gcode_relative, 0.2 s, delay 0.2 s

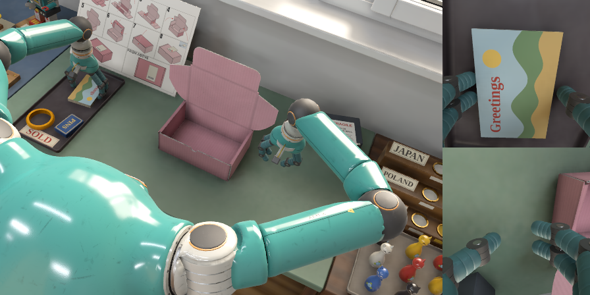R 529 -228 903, 17 14 -98, -2 99 14, 32, tips 0 -25 145, 12 23 146, -12 24 146. L 575 433 782, 0 1 -100, -13 99 1, 85, tips 0 52 146, 12 -49 147, -12 -50 147. Base. Camera -273 -330 1861, 61 20 -77, 44 -89 11

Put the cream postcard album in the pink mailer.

T1 G91 G1 X0.0 Y0.0 Z0.0 A0.0 B0.0 C0.0 S32.1
T2 G91 G1 X0.0 Y0.0 Z0.0 A0.0 B0.0 C0.0 S63.2
T2 M100 (thumb) 0.0 -0.6 -0.1
T2 M100 (index) 0.0 -0.8 0.0
T2 M100 (middle) 0.0 2.0 0.0
